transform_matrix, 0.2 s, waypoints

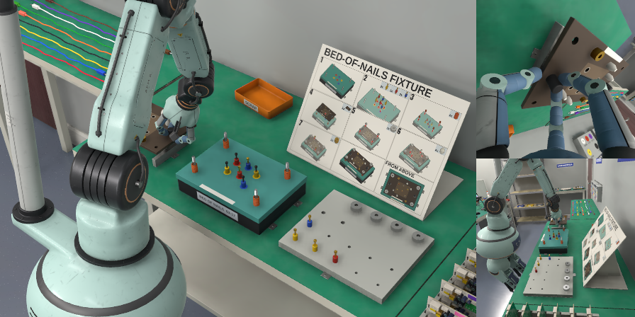R 359 243 884, 0 50 -87, -1 87 50, 20, tips 0 -29 144, 9 7 146, -10 7 146. Base. Camera -673 -949 2081, 56 52 -64, 65 -76 -5
matrix: -1.000 -0.010 -0.004 0.359 -0.011 0.866 0.500 0.243 -0.001 0.500 -0.866 0.884; gripper: 0.020; thumb: 0.000 -0.029 0.144; index: 0.009 0.007 0.146; middle: -0.010 0.007 0.146
base: 0.000 0.000 0.000

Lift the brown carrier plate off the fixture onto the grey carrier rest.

matrix: -1.000 -0.010 -0.001 0.360 -0.009 0.857 0.515 0.242 -0.004 0.515 -0.857 0.860; gripper: 0.022; thumb: 0.000 0.000 0.130; index: -0.025 -0.014 0.112; middle: 0.025 -0.015 0.111
